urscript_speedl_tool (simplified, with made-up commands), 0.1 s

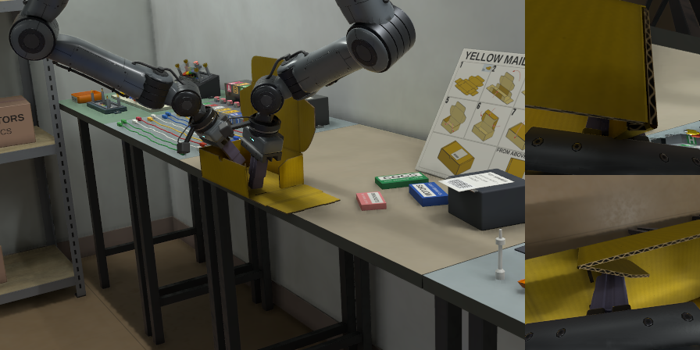R -49 484 1672, -20 96 19, -49 -27 83, 0. L -99 480 1870, 49 82 29, -50 0 86, 13. Base. Camera 1327, -2 27 96, 100 7 0

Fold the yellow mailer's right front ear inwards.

right: speedl(in_tool([0.027, 0.028, 0.010, 0.03, 0.12, -0.01]), a=5)
right: rq_move(255)
left: speedl(in_tool([0.000, 0.000, 0.000, 0.00, 0.00, 0.00]), a=5)
left: rq_move(244)
set_base([0.000, 0.000, 0.00])
